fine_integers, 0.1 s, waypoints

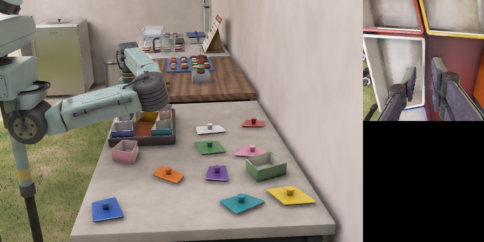R 468 361 884, 0 0 -100, 100 -1 0, 20. Base. Camera 712 -1125 1409, -4 94 -35, 100 3 -4
46819,36148,88385,22350,22019,26,1997,0,0,0

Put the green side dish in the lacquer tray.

46782,36172,90682,22360,22036,5,2000,-15,31,0
